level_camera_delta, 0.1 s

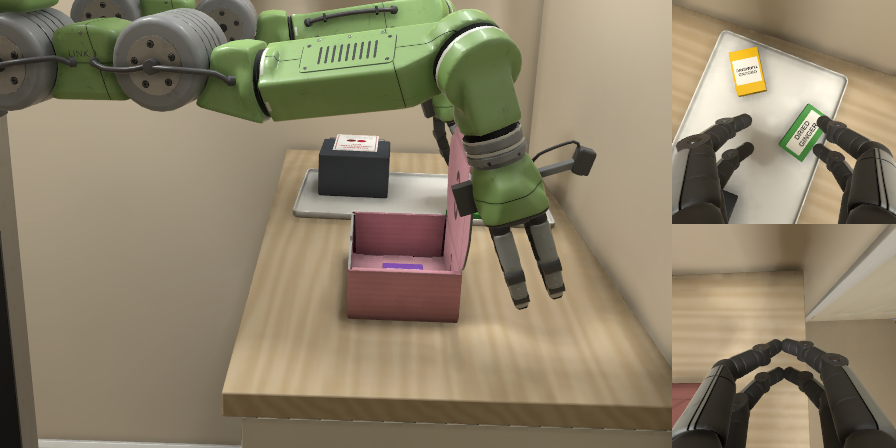R 218 374 862, 34 94 -1, -3 0 -100, 0, tips 18 -9 145, 18 4 146, -18 6 146, -18 -7 146. L 231 397 1429, 35 93 10, 27 0 -96, 72, tips 18 44 147, 18 -44 146, -18 -44 146, -18 43 146. Base. Camera 481, 1 34 94, 100 -3 0

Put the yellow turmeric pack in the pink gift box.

R500500500500500500500t500502499i500497499m500496499r500504499 L537507539501489499499t500500500i500500500m500499500r500501500 B500500500
